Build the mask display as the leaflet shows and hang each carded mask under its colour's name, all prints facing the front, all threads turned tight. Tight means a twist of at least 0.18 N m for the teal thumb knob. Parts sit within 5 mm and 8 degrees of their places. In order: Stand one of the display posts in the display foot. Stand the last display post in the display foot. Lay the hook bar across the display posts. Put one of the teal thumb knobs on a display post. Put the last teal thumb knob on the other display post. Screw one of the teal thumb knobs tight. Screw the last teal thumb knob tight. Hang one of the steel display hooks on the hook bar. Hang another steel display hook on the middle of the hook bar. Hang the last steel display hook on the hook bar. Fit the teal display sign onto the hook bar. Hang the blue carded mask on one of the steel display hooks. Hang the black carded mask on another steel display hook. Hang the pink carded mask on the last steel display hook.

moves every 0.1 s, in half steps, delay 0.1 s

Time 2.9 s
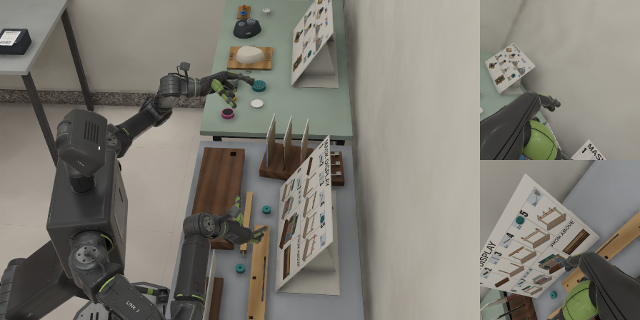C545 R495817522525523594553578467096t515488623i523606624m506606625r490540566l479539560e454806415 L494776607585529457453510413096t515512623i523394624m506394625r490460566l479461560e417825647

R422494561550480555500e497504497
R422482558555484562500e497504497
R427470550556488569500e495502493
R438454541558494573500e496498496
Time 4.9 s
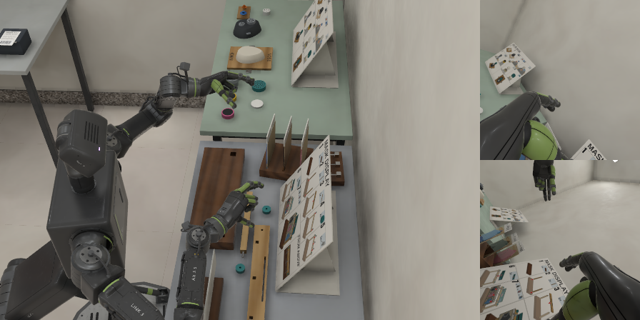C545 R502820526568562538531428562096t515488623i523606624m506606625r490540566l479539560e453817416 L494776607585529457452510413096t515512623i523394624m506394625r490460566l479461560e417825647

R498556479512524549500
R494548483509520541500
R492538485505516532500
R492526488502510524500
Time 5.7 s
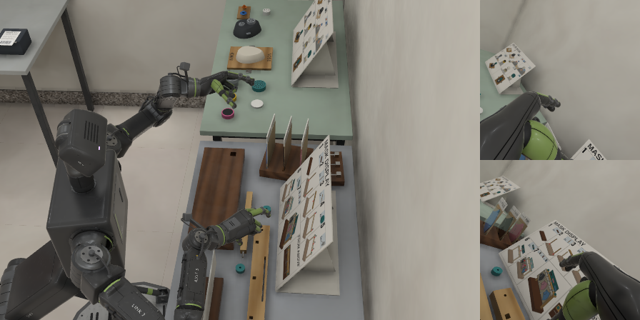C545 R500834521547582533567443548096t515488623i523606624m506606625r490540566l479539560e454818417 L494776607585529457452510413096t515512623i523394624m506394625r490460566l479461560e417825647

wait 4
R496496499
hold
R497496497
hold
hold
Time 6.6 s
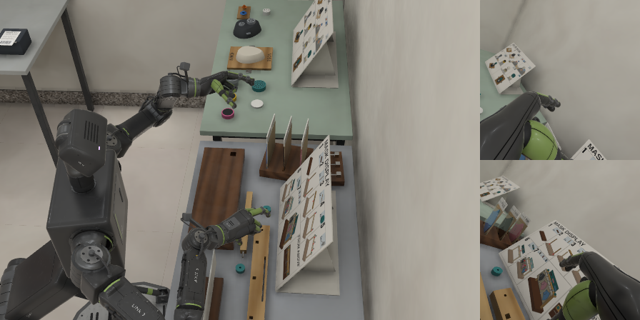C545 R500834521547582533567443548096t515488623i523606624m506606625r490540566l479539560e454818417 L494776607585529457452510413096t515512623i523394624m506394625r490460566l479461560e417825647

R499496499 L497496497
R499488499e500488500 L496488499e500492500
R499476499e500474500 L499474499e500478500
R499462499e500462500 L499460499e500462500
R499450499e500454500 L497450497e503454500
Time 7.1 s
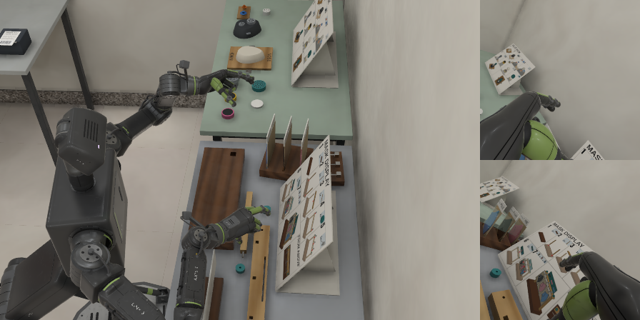C545 R500830521547582533567443548096t515488623i523606624m506606625r490540566l479539560e454813417 L494772608585529457452510413096t515512623i523394624m506394625r490460566l479461560e418820647

R499444499e500450500 L497444497e506450500
R499448499e500452500 L499448499e503452500
R499452499e500456500 L499452499e500456500
R499454499e500456500 L496454499e500456500
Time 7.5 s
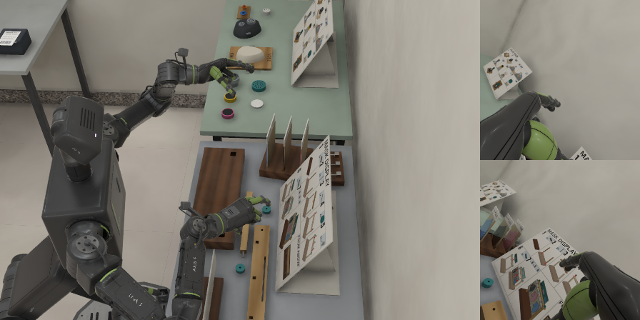C545 R500818521547582533567443548096t515488623i523606624m506606625r490540566l479539560e454802417 L494760607585529457452510413096t515512623i523394624m506394625r490460566l479461560e418809646

R496456499e500458500 L496456499e500458500
R496460499e500462500 L497458497e500462500
R499458499e500460500 L499456499e500460500
R499462499e499462499 L499460499e496462502
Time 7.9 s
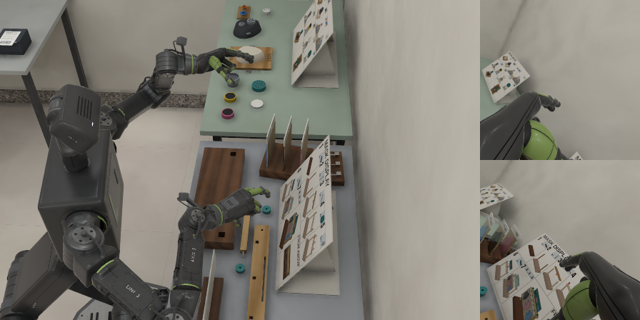C545 R500809521547582533567443548096t515488623i523606624m506606625r490540566l479539560e454793417 L494751607585529457452510413096t515512623i523394624m506394625r490460566l479461560e418800646

R499474499e499470499 L497474497e490472502
hold
hold
hold
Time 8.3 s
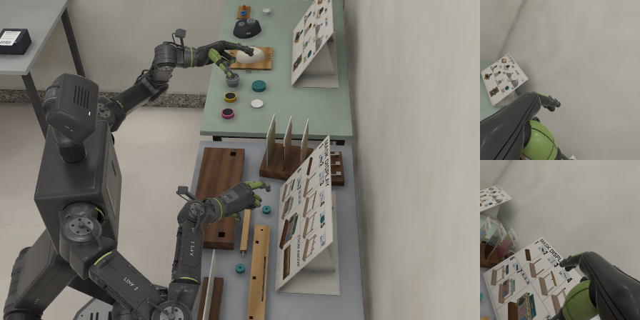C545 R500806521547582533567443548096t515488623i523606624m506606625r490540566l479539560e454790417 L494748607585529457452510413096t515512623i523394624m506394625r490460566l479461560e417797647

L499494499
hold
L500500497t500494501i500509501m500507500
L510512490506504503500t500488501i500515501m500512500
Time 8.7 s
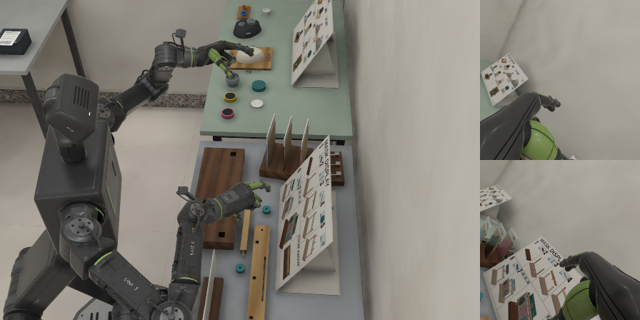C545 R500806521547582533567443548096t515488623i523606624m506606625r490540566l479539560e454790417 L494748607585529457453510413096t515511623i523397625m506395625r490460566l479461560e417797647

L523528481512508508500t500488501i501514500m500512500
L537548472519512512500t500487500i501510500m500512500
L547562461523514513500t500495500m500505500
L548570457526516516500t500494500m500505500
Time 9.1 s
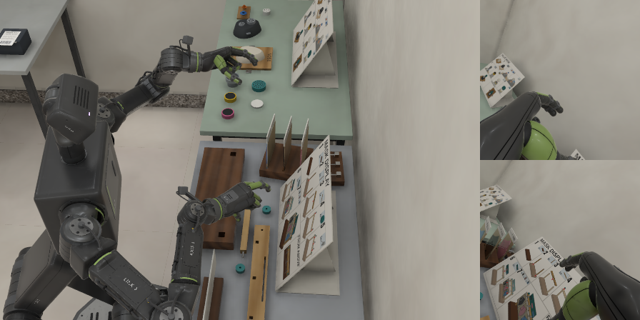C545 R500806521547582533567443548096t515488623i523606624m506606625r490540566l479539560e454790417 L502758601579541455444517419069t515496624i524413625m506410625r490460566l479461560e420799645

L545572454528518517500t500494500i499503500l500500499
L539574455528518517500t501484500i499508500m500507500r500500498l500500498
L535574456528518517500t500494500i500503500m500503500r500500499l500500499e519508485
L531576455528516517500t500504500i500497500m501500500r500499500l500500501e519506485
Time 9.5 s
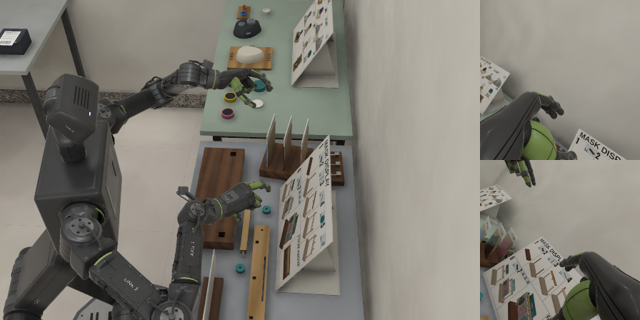C545 R500806521547582533567443548096t515488623i523606624m506606625r490540566l479539560e454790417 L510774593568558455433524430054t516486625i523418626m506415625r490460565l479461559e424802641

L525576455528516517500r500500501l500500501
L521578457528518517500
L515580457529518519500
L511580459529518519500
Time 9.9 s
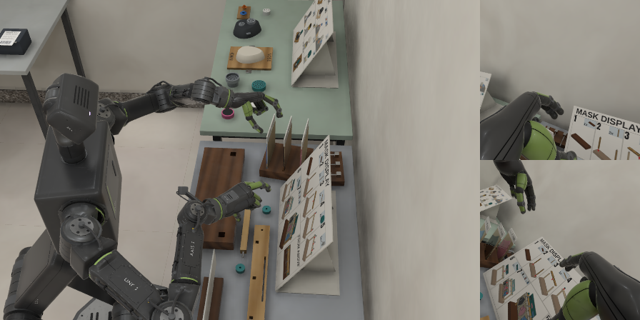C545 R500806521547582533567443548096t515488623i523606624m506606625r490540566l479539560e454790417 L516792584553575461421527445063t515492624i523414626m507414625r490460566l479461560e428805637

L507580457528518517500
L501580460526516519500
L497582462526516519500e518508481
L494582462528518517500
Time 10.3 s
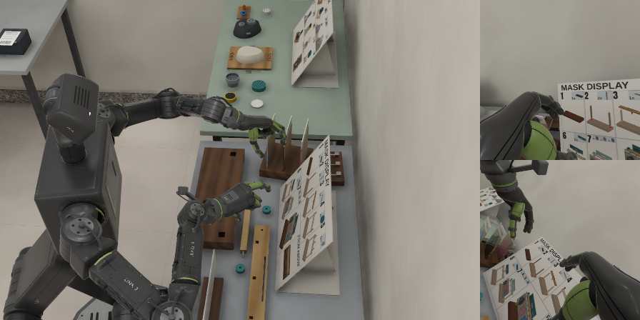C545 R500806521547582533567443548096t515488623i523606624m506606625r490540566l479539560e454789417 L516811575537589473411525461064t515492624i523414626m507414625r490460566l479461560e432808632

L490580464528518517500
L486580465528518517500
L483576465528518517500
L479574467528518517500
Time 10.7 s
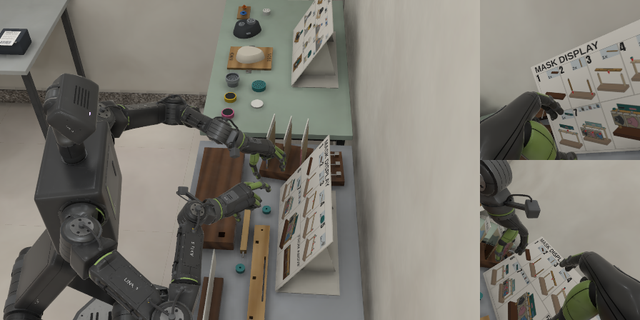C545 R500806521547582533567443548096t515488623i523606624m506606625r490540566l479539560e454789417 L514829568523597489404520479064t515492624i523414626m507414625r490460566l479461560e436811627

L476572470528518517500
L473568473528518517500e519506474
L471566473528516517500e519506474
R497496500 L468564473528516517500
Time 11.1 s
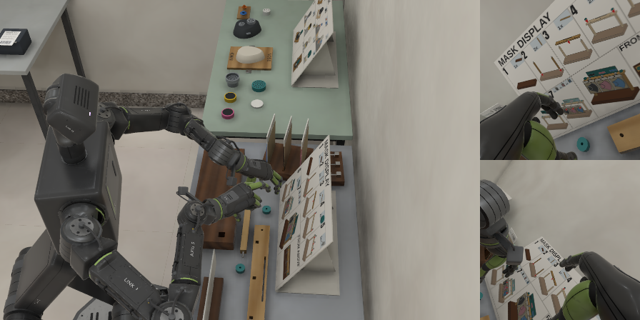C545 R500806521547582533567443548096t515488623i523606624m506606625r490540566l479539560e454790417 L508845562509599508401510496064t515492624i523414626m507414625r490460566l479461560e439813621

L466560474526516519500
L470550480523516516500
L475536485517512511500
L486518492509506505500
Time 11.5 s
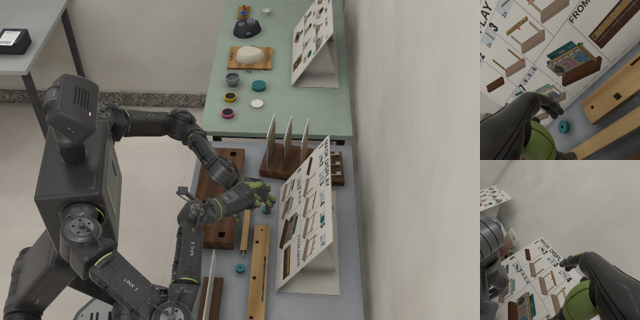C545 R500806521547582533567443548096t515488623i523606624m506606625r490540566l479539560e454789417 L502858557499597526400497508064t515492624i523414626m507414625r490460566l479461560e442816615

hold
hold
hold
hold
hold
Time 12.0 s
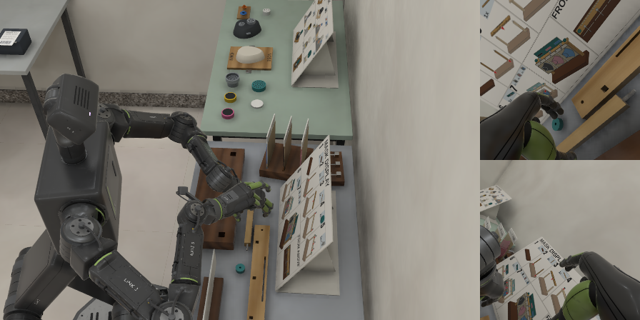C545 R500806521547582533567443548096t515488623i523606624m506606625r490540566l479539560e454789417 L501859557498596528401496509064t515492624i523414626m507414625r490460566l479461560e442816615

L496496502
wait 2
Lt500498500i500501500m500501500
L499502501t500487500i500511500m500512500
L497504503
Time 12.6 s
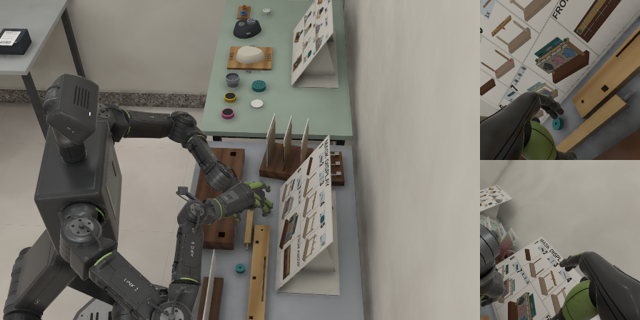C545 R500806521547582533567443548096t515488623i523606624m506606625r490540566l479539560e454789417 L501859557498596528401496509057t515489625i523417626m507417625r490460566l479461560e442816615

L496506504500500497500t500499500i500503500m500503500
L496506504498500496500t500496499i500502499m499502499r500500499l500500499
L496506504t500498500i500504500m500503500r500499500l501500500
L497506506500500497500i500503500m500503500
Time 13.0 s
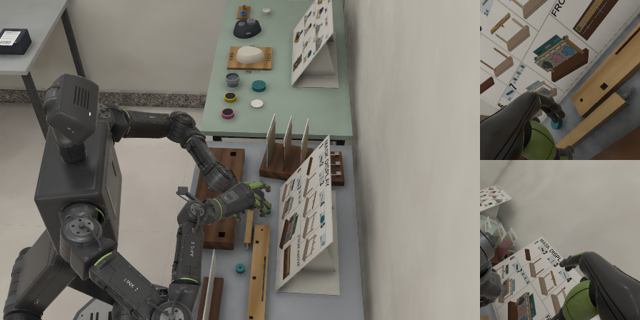C545 R500806521547582533567443548096t515488623i523606624m506606625r490540566l479539560e454789417 L500861558500596527400497509042t515481624i523424625m506424625r490460566l479461559e440817616

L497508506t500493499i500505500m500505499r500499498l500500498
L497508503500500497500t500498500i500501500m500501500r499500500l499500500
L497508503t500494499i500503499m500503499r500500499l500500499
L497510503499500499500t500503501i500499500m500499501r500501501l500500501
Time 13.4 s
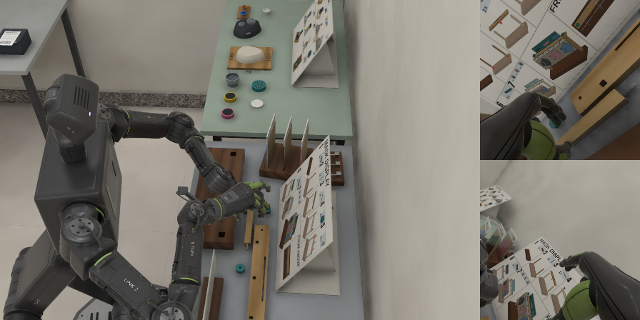C545 R500806521547582533567443548096t515488623i523606624m506606625r490540566l479539560e454789417 L500864559502596527400499509033t515476624i523428625m506428625r490459565l478461559e439818617

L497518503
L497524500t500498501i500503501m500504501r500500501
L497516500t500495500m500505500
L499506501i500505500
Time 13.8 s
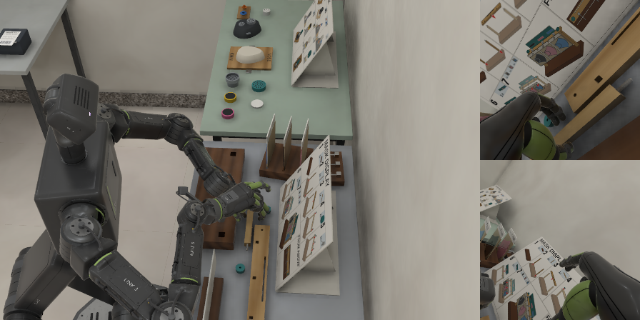C545 R500806521547582533567443548096t515488623i523606624m506606625r490540566l479539560e454789417 L500867559502596527400499509031t515476625i523430626m506431626r490460566l478461559e438820617

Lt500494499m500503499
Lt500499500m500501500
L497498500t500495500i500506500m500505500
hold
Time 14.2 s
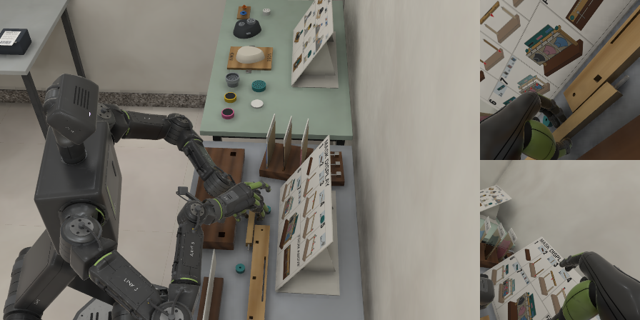C545 R500806521547582533567443548096t515488623i523606624m506606625r490540566l479539560e454789417 L500868559502596527400500509021t515471625i523435626m506435625r490460566l478461559e438820617

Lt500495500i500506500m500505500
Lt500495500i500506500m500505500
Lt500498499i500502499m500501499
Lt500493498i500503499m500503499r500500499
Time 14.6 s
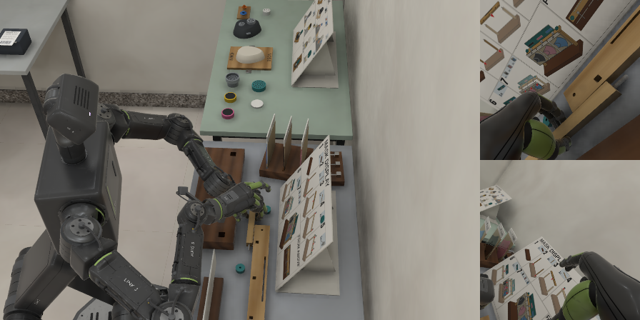C545 R500806521547582533567443548096t515488623i523606624m506606625r490540566l479539560e454789417 L500867559502596527400500509017t515470625i524438626m507438626r490460566l478461559e438820617

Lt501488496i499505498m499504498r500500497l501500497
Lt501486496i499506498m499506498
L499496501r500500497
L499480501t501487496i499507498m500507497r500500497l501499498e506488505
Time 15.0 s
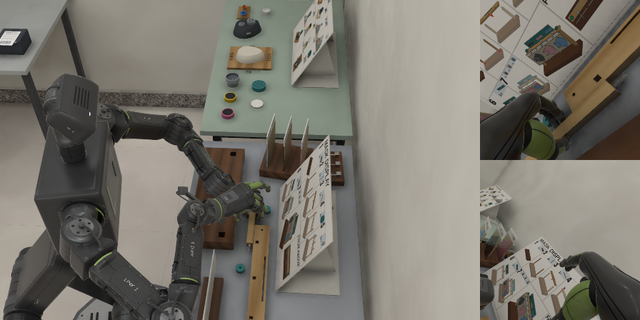C545 R500806521547582533567443548096t515488623i523606624m506606625r490540566l479539560e454789417 L500867559502596527400499509016t515468624i524438625m506438625r490460562l479461556e438820617

L499462501l501499498e510482507
L499454499r500500497l500499498e510482504
L499458499e509486503
L499472501r500499497l500500498e506490503
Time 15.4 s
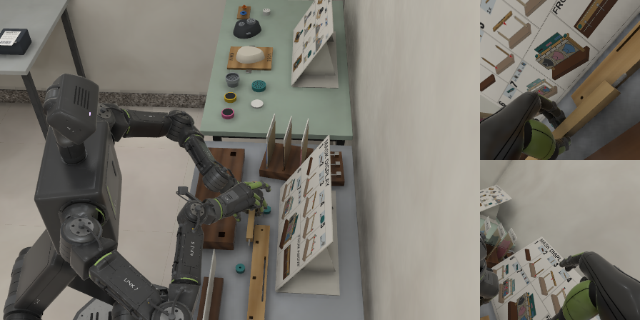C545 R500806521547582533567443548096t515488623i523606624m506606625r490540566l479539560e454789417 L500859559502596527400500509015t515468624i524438625m506438625r490460560l479460554e440816618

hold
Lr500499498l500499498
hold
L499496501499500499500r499499499
L495482512493500499500
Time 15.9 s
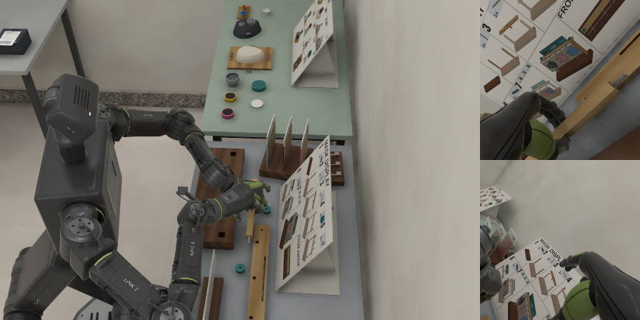C545 R500806521547582533567443548096t515488623i523606624m506606625r490540566l479539560e454789417 L500858559502596527400500509015t515468624i524438625m506438625r490459557l478459552e440816618

L492464526483500501500
L490446540473500502500r500499499l500499499
L488436551468500503500
L489434556465500503500
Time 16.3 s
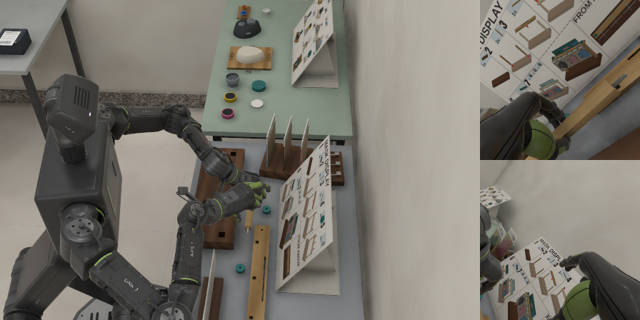C545 R500806521547582533567443548096t515488623i523606624m506606625r490540566l479539560e453789417 L499850565501599512400500509015t515468624i524438625m506438625r490458556l478458551e433811630

L491434557465500503500
L491438557462500503500
L491442554462500503500
L492448555463500504500
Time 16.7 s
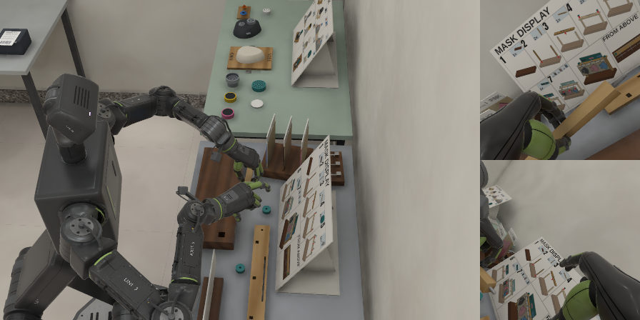C545 R500806521547582533567443548096t515488623i523606624m506606625r490540566l479539560e453789417 L497837576499599485400500510015t515468624i524438625m506438625r490457556l478458551e420804643

L492452555463500504500e444462540
L492454555463500501500
L492458555463500501500
L492464555462500503500
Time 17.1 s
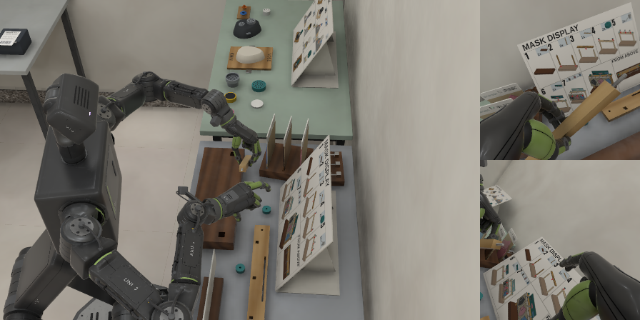C545 R500806521547582533567443548096t515488623i523606624m506606625r490540566l479539560e453789417 L495825589496590456401501510015t515468624i524438625m506438625r490457556l478458551e407797651

L491468557462500503500
L490472558463500504500
L487476559463500504500
L485480560462500503500
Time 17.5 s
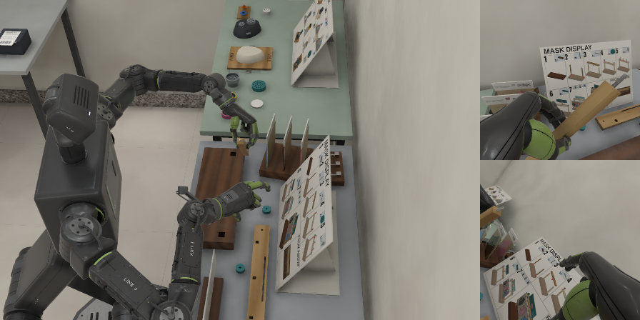C545 R500806521547582533567443548096t515488623i523606624m506606625r490540566l479539560e453789417 L494820600494576435401501510015t515468624i524438625m506438625r490457556l478458551e399794653

L483486563462500503500
L481490564465500503500
L477496566465500503500
L474504569462500503500
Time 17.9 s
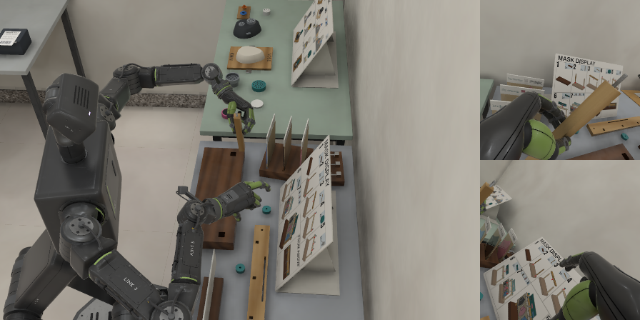C545 R500806521547582533567443548096t515488623i523606624m506606625r490540566l479539560e453789417 L490816613492555417401501510015t515468624i524438625m506438625r490457556l478458551e394796654

L472512569465500503500
L473522562468500503500
L476530549475502501500e512550481
L485536525486502501500e515552478
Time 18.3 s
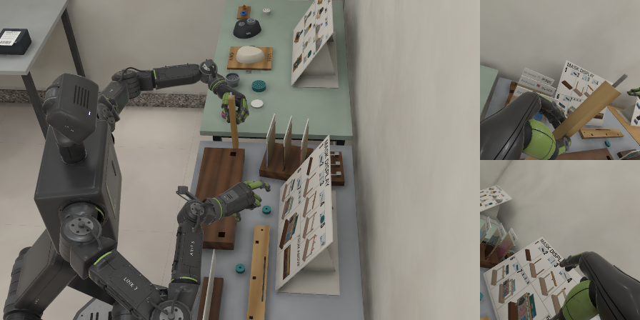C545 R500806521547582533567443548096t515488623i523606624m506606625r490540566l479539560e453789417 L485820628492532406400502509015t515468624i524438625m506438625r490457556l478458551e395803652

L493538505e512536484
L498522496
hold
hold
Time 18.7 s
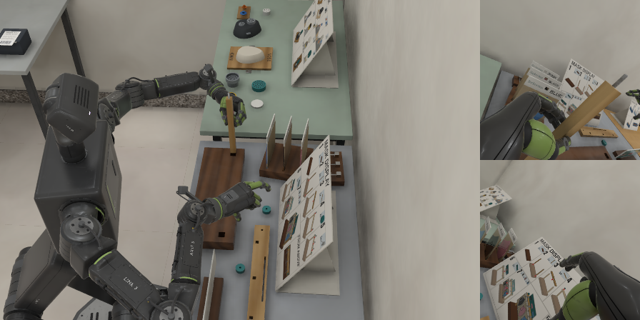C545 R500806521547582533567443548096t515488623i523606624m506606625r490540566l479539560e453789417 L484826630491528404400502510015t515468624i524438625m506438625r490457556l478458551e396808649

hold
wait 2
L498496496
hold
hold
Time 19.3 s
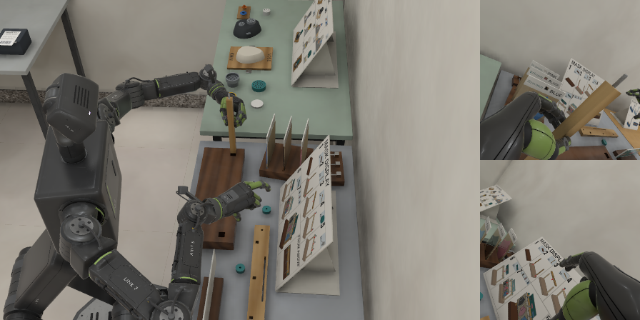C545 R500806521547582533567443548096t515488623i523606624m506606625r490540566l479539560e453789417 L484826630491529405400502510015t515468624i524438625m506438625r490457556l478458551e396807649

hold
L499502499497500503500
L499506499496500504500
L497506497
L497504497
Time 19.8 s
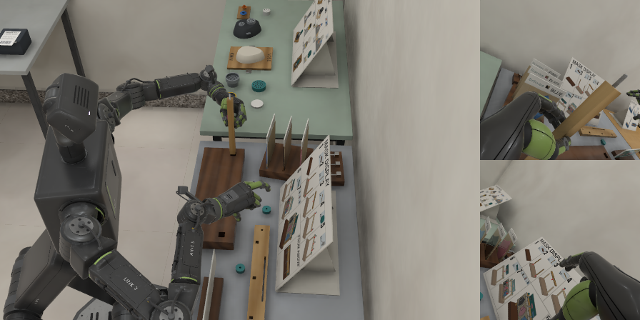C545 R500806521547582533567443548096t515488623i523606624m506606625r490540566l479539560e453789417 L484827630491527404400500510015t515468624i524438625m506438625r490457556l478458551e396808649

L497504497
L499506499
L499508499
L499506499
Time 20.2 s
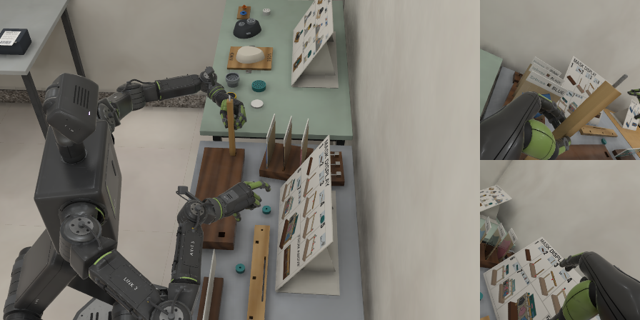C545 R500806521547582533567443548096t515488623i523606624m506606625r490540566l479539560e453789417 L484829630491527404400500510015t515468624i524438625m506438625r490457556l478458551e397809648

L497502497
hold
hold
hold
L499510499
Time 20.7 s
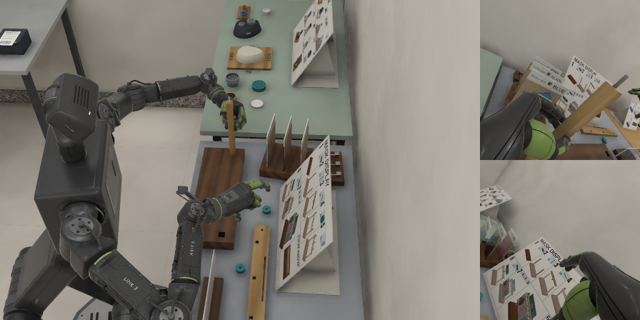C545 R500806521547582533567443548096t515488623i523606624m506606625r490540566l479539560e453789417 L484830630491527404400500510015t515468624i524438625m506438625r490457556l478458551e397809648

L499522499
L500528497
L500524497t502490498i499506499m500505498
L497514497t501497499i500502499m500502499
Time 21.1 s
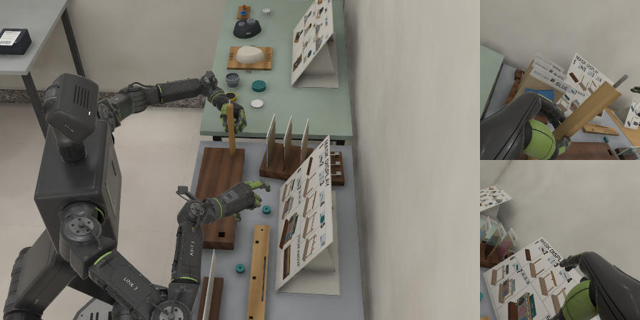C545 R500806521547582533567443548096t515488623i523606624m506606625r490540566l479539560e453789417 L484835630491526404400500510015t515468624i524438626m506438625r490457556l478458551e399812647

Lt500501500i500499500m500499500
Lt500503500i500496500m500497500
Lt500504500i500495500m500495500
Lt500509500i500491500m500490500r500500503l501502502
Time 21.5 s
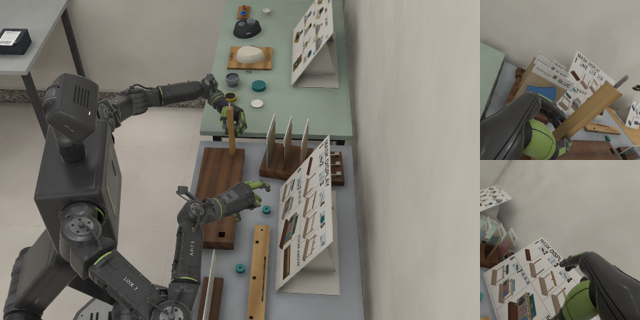C545 R500806521547582533567443548096t515488623i523606624m506606625r490540566l479539560e453789417 L484836630491527404400500510020t515471625i524435626m507435625r490457556l478458551e398812647

Lm500493500r500501504l501503504
Lt500505500r500502507l500501504
Lr500501504l500501503
L499496499r500499503
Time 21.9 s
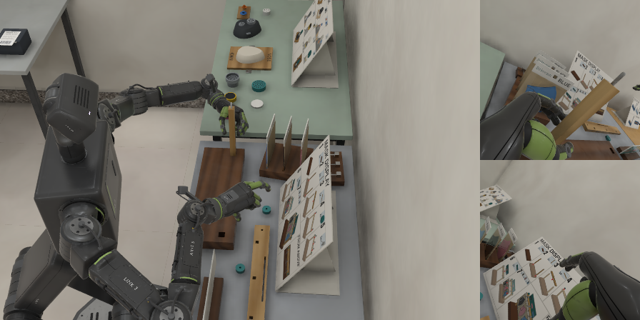C545 R500806521547582533567443548096t515488623i523606624m506606625r490540566l479539560e453789417 L484836630491527404400500510036t515479625i524428626m507428625r490459562l478460555e398812647

Lr500500502l500500502
Lr500500502l500500502
hold
Lr500500502l501500502
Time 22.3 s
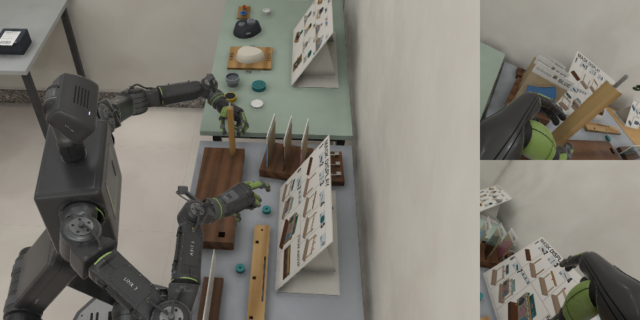C545 R500806521547582533567443548096t515488623i523606624m506606625r490540566l479539560e453789417 L484836630491527404400500510037t515479625i524427626m507428625r490459564l478460557e399812647

Lr500501501
R497498497500498500500t500505501i500492501m500494500 L499496501r500501501
R490498490497486497500t500512501i500485501m500488500 L501492517l500501501
R481496485491474495500t500513501i501486501m500488500 L501486534501500499500
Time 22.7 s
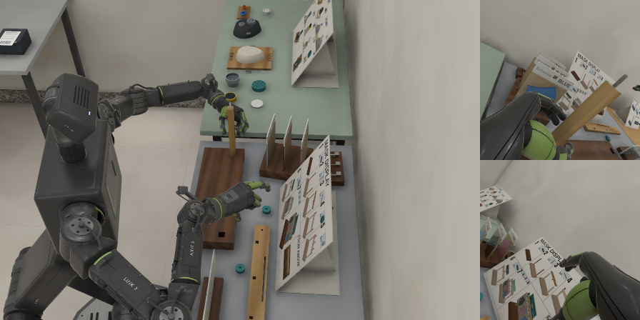C545 R500806521546582534566443549095t515491624i523600625m506603625r490540566l479539560e452789415 L484836631491527404400500510037t515479625i524427626m507428625r490460566l479460559e400812646

R475496483490468493500t500513500i501489500m500488500 L507476539508500497500
R475496483490466493500t500512500i500489500m500488500 L513470536515502492500
R477496481490466493500t500513500i500489500m500488500 L518466522524502486500
R477498478490466493500t500513500i500489500m500488500 L521466506532502483500
